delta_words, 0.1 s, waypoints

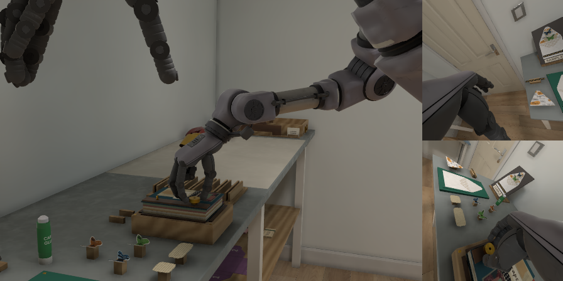R -34 308 1006, 0 100 2, -93 0 -38, 29, tips 15 25 125, 22 69 125, 5 69 125, -11 40 66, -27 38 59. L -95 14 400, 0 100 1, 98 0 21, 96, tips 15 12 123, 26 -105 124, 5 -106 125, -16 -106 122, -40 -102 103. Base. Camera 407, 0 18 98, 100 -1 0

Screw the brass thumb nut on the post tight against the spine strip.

R left 1 up 1 tipnear 1 ccw 16 open 1t500500500i500501500m500500500r500501500l500500500 L right 0 B500500500
